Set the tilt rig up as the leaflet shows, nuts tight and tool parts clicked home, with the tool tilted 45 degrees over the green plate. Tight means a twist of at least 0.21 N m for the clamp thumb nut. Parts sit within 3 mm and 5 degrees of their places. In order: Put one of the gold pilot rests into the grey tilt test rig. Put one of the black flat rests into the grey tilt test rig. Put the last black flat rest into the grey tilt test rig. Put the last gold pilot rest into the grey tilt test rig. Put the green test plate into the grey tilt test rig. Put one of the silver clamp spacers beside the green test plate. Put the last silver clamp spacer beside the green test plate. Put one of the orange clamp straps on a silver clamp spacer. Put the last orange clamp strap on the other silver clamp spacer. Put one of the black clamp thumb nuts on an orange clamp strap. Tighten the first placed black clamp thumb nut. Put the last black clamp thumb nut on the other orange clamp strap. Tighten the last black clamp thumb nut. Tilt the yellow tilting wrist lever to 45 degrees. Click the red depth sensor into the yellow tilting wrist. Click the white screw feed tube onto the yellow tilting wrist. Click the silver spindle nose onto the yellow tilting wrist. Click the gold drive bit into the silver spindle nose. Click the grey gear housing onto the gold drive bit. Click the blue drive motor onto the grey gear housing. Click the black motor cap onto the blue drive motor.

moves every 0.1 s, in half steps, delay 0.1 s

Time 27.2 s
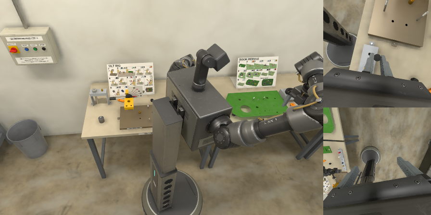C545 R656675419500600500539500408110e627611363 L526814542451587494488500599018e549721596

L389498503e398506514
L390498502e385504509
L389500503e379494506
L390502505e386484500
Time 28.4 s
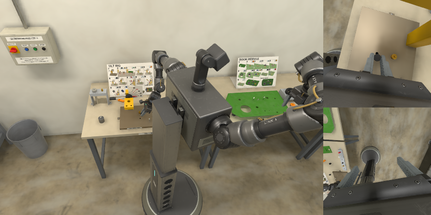C545 R656675419500600500539500408110e627611363 L460819544450587494488500599018e496715597

L496520498
L502512499
hold
hold
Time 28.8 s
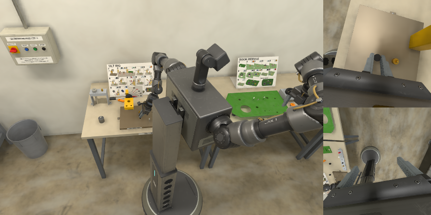C545 R656675419500600500539500408110e627611363 L459823544450587494488500599018e497717596

L500500500
hold
hold
hold
L500502500
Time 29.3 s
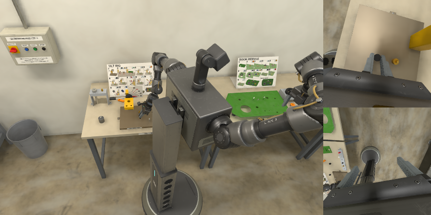C545 R656675419500600500539500408110e627611363 L459823544451587494488500599018e497717596

L500506500
L500510500
L500510500
L500510500
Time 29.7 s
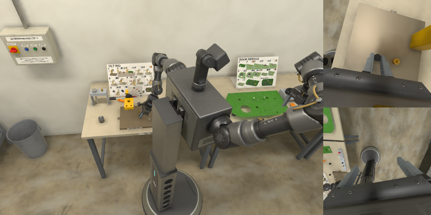C545 R656675419500600500539500408110e627611363 L459825544451587494488500599018e497719596

L500510500
L500510500
L500510500
L500510500
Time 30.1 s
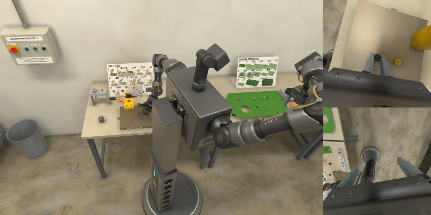C545 R656675419500600500539500408110e627611363 L459827544451587494488500599018e498720595

L500510500
L500506500
hold
L500502500
hold
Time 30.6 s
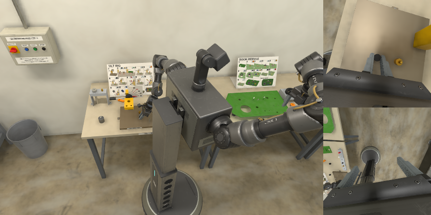C545 R656675419500600500539500408110e627611363 L459828544450587494488500599018e498721595

hold
L500500500
hold
hold
hold
L500500500500500500514
L500500500500500500511
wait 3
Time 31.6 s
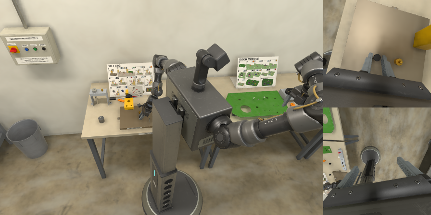C545 R656675419500600500539500408110e627611363 L459828544450587494488500599029e498721595

hold
L500496500
L500482500
L504464499e478468505
L514446499502500499500
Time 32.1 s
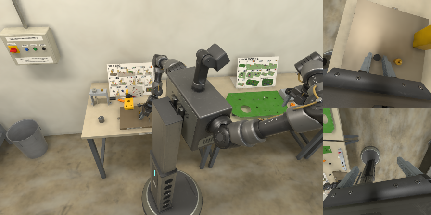C545 R656675419500600500539500408110e627611363 L459826544450587494488500599029e496718596

L532436497
L563438495500500497500
L590450493501500494506
L604464495501500494500
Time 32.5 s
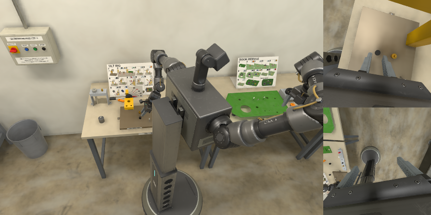C545 R656675419500600500539500408110e627611363 L468813543452588494488500599029e496710598

L610478495502500496500
L613488496502500496500
L613492496502500496500
L611496494501500494500e601540500
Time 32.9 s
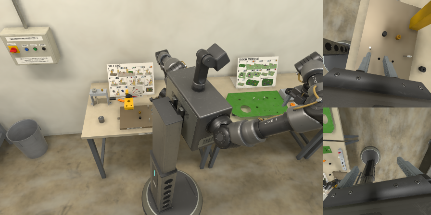C545 R656675419500600500539500408110e627611363 L491809542456590495488500599035e510718599

L611502494501500494500e611530497
L614506494501500494500e619520493
L614508494502500496500e623508492
L614510494502500496500e616502487
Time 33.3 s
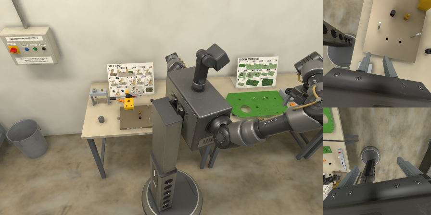C545 R656675419500600500539500408110e627611363 L514809541460591495488500599035e533722599

L611512494501502494500e595500484
L611514494502502493500e583502481
L606518493501500494500e584492480
L600522493501500494500e582490477
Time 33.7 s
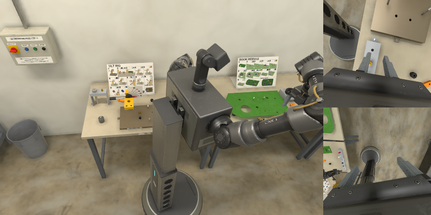C545 R656675419500600500539500408110e627611363 L537812540463593496488500599035e552721595

L587524496e563498476
L566528495500500497500e540508480
L542532497
L520528499
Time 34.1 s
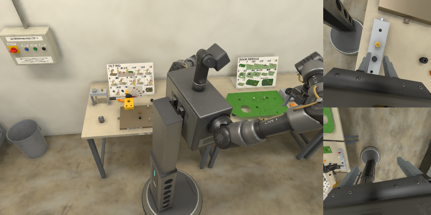C545 R656675419500600500539500408110e627611363 L554817539465594496488500599035e562722591

L503520500
L498510501
L500504500
hold
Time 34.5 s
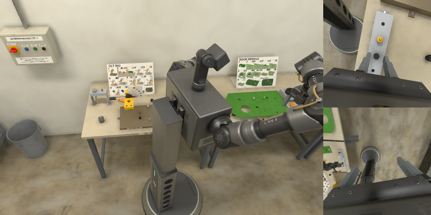C545 R656675419500600500539500408110e627611363 L555821539466594496488500599035e562724590

hold
hold
hold
L498506501
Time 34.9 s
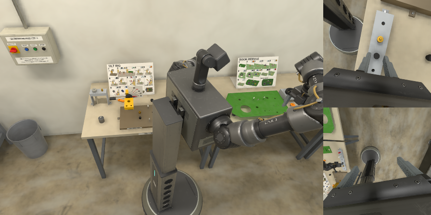C545 R656675419500600500539500408110e627611363 L555821539466594496488500599035e562724590

L500514500
L499526498
L499532498
L498528501
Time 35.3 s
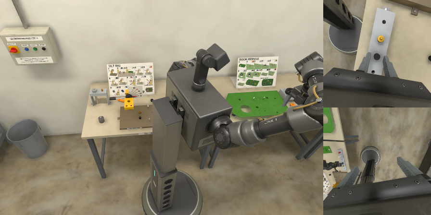C545 R656675419500600500539500408110e627611363 L555826539465594496488500599035e562727588

L500518500
hold
L500504500500500497500
hold
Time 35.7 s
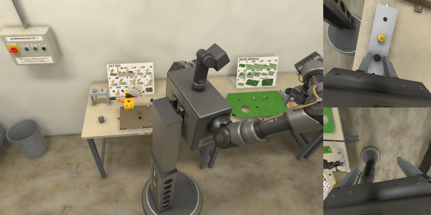C545 R656675419500600500539500408110e627611363 L555828539466594496488500599035e561728588

L500500500500500500475
hold
hold
hold
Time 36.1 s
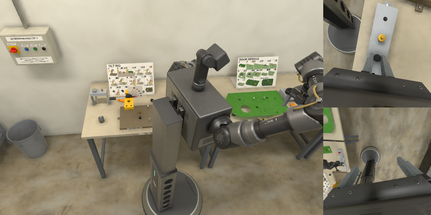C545 R656675419500600500539500408110e627611363 L555828539466594496488500599019e561728588

hold
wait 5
L500484500
L496466501
L482452507
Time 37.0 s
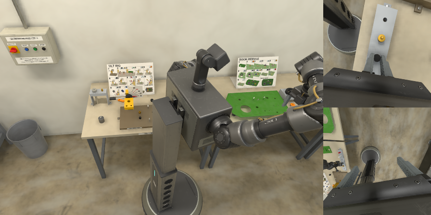C545 R656675419500600500539500408110e627611363 L555825539466594496488500599018e561726589

L462450513
L434456523
L409468531
L399480534
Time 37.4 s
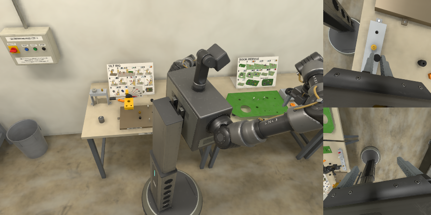C545 R656675419500600500539500408110e627611363 L543816543466594496488500599018e550720596

L394486535
L393490536e389468529
L394494535
L394496535
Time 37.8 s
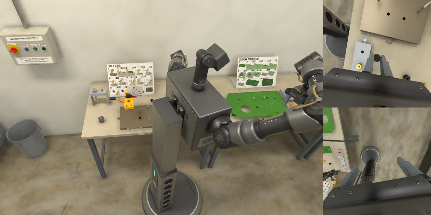C545 R656675419500600500539500408110e627611363 L521814551466594496488500599018e528714602

L395498537
L395504537
L397508535
L404512535
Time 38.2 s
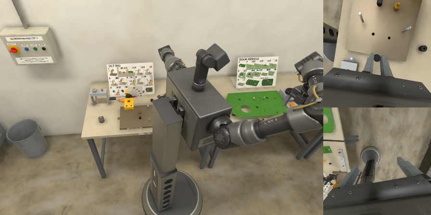C545 R656675419500600500539500408110e627611363 L499815558466594496488500599018e504705602

L416518530
L435526522
L457532514
L482528507
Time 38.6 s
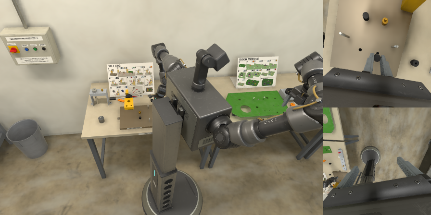C545 R656675419500600500539500408110e627611363 L485819563466594496488500599018e496701600

L496520501e503516497
L502512499e496508498
L499506498
hold
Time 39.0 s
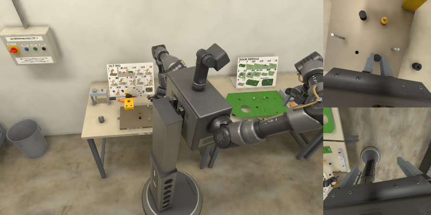C545 R656675419500600500539500408110e627611363 L484823563466594496488500599018e496704600

hold
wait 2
L500504500
L500508500
L500508500
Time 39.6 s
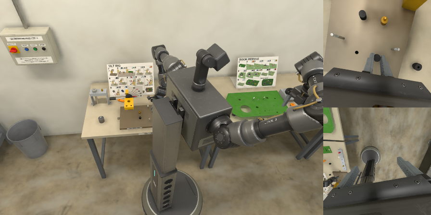C545 R656675419500600500539500408110e627611363 L484824563466594496488500599018e496705600

L502508499
L500510500
L500510500
L500510500
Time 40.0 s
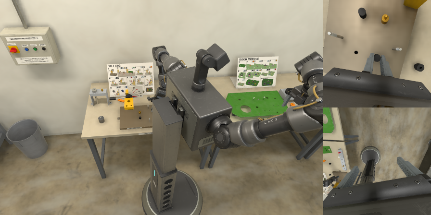C545 R656675419500600500539500408110e627611363 L484826563466594496488500599018e498707600

L500510500
L499510498
L500508500
L500504500
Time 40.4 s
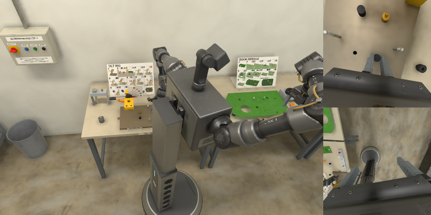C545 R656675419500600500539500408110e627611363 L484828563466594496488500599018e498709600

hold
hold
L500502500500500500514
L500502500500500500511
hold
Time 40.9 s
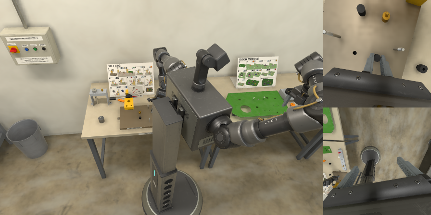C545 R656675419500600500539500408110e627611363 L484828563466594496488500599018e499709600

hold
L500490500
L500474500
L509460495
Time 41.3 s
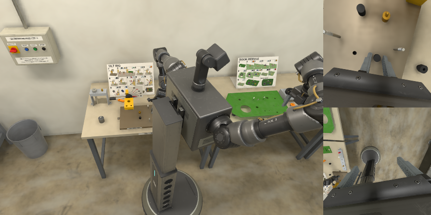C545 R656675419500600500539500408110e627611363 L484827563466594496488500599029e498707600

L527450486
L552450475
L577458465
L592470458500500500506
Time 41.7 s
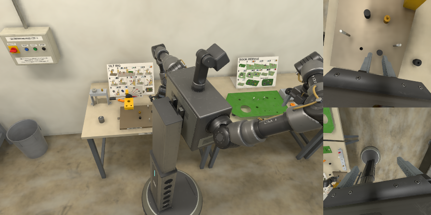C545 R656675419500600500539500408110e627611363 L491818560466594496488500599029e499704601

L599476457
L601482456e608556505
L600486454
L600490454
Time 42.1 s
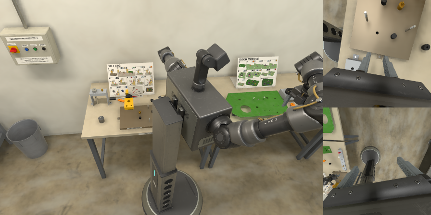C545 R656675419500600500539500408110e627611363 L512813551467594496488500599035e518714602

L598496453
L598502456
L591508459e626520471
L573518466e604512472
